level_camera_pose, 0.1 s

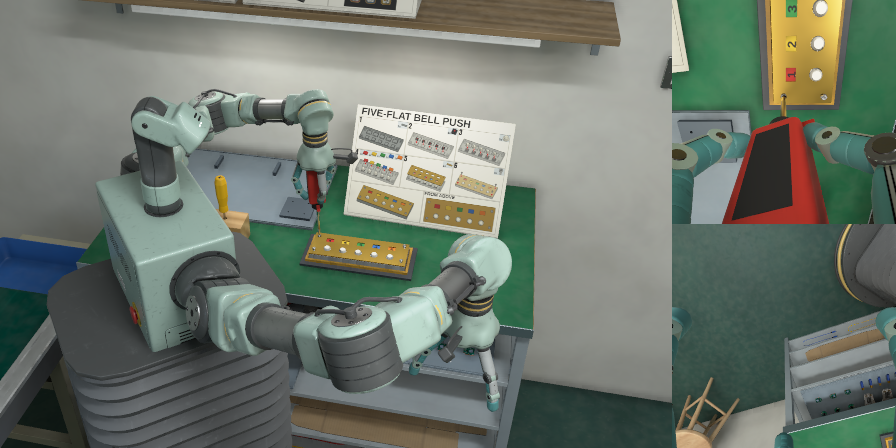R 217 978 897, 0 100 0, -47 0 88, 142, tips 0 -82 147, 71 41 147, -71 41 147. L -43 1089 1581, 3 100 0, 30 -1 -95, 39, tips 0 24 145, 18 -25 144, -28 -7 146. Base. Camera 1254, 0 60 80, 100 0 0
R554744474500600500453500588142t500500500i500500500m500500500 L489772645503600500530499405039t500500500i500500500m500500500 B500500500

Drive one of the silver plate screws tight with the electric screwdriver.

L489772645504600500544498410024t501470483i477545472m539497483
